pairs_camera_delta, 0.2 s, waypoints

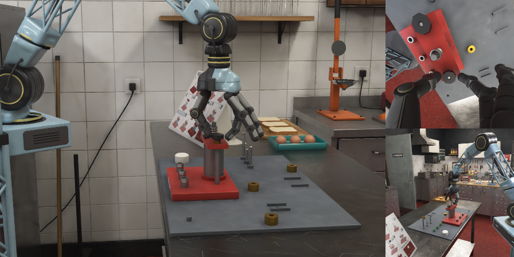R 70 9 1363, 0 98 20, 93 7 -35, 37, tips 0 -32 175, 30 107 170, 0 29 178, -30 110 168. Base. Camera 465, 0 -98 -20

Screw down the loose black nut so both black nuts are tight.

position x=+0 y=-10 z=-2 grip=-1 thumb thumb_x=+0 thumb_y=+1 thumb_z=+0 index index_x=+0 index_y=+14 index_z=-10 middle middle_x=+0 middle_y=+0 middle_z=+0 ring ring_x=+0 ring_y=+13 ring_z=-9 | base forward=+0 left=+0 turn_left=+0.0
